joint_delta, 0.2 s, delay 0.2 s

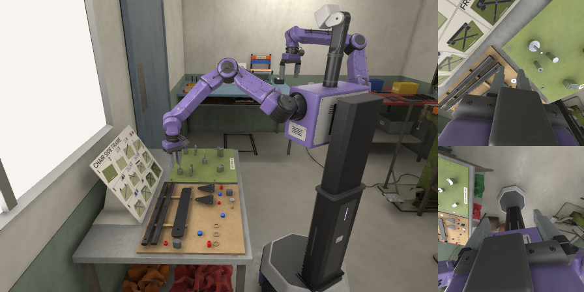R joints 151 24 72 99 3 -114 105, 356 -37 464, 0 0 -100, 0 -100 0, 94. L joints 128 27 -56 90 57 -56 -61, 314 659 115, 1 0 -100, 18 -98 0, 29. Torso joints 777. Base. Camera -743 992 702, 80 -43 -41, -47 -88 1

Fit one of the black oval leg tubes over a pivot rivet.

R500500500500500500500500 L565619418474452508203500 B500500500
